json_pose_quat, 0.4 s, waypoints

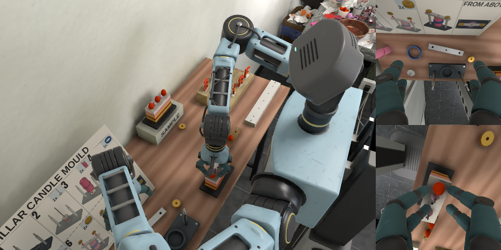R 277 29 98, 0 0 -100, 96 28 0, 29, tips 19 -22 131, 19 23 131, -19 21 131, -19 -22 131. L 401 300 204, 0 0 -100, -6 -100 0, 112, tips 19 66 131, 19 -66 131, -19 -66 131, -19 66 131. Base. Camera 86 518 974, 31 -55 -78, -89 -46 -3
{"right": {"position": [0.277, 0.029, 0.098], "rotation": [0.002, 0.600, 0.800, 0.000], "gripper": 0.029, "thumb": [0.019, -0.022, 0.131], "index": [0.019, 0.023, 0.131], "middle": [-0.019, 0.021, 0.131], "ring": [-0.019, -0.022, 0.131]}, "left": {"position": [0.401, 0.300, 0.204], "rotation": [0.001, -0.999, 0.032, 0.000], "gripper": 0.112, "thumb": [0.019, 0.066, 0.131], "index": [0.019, -0.066, 0.131], "middle": [-0.019, -0.066, 0.131], "ring": [-0.019, 0.066, 0.131]}, "base": [0.000, 0.000, 0.000]}

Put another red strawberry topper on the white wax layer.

{"right": {"position": [0.279, 0.026, 0.128], "rotation": [0.002, 0.596, 0.803, 0.000], "gripper": 0.028, "index": [0.019, 0.022, 0.131], "middle": [-0.019, 0.022, 0.130], "ring": [-0.019, -0.022, 0.130]}, "left": {"middle": [-0.019, -0.067, 0.131]}}
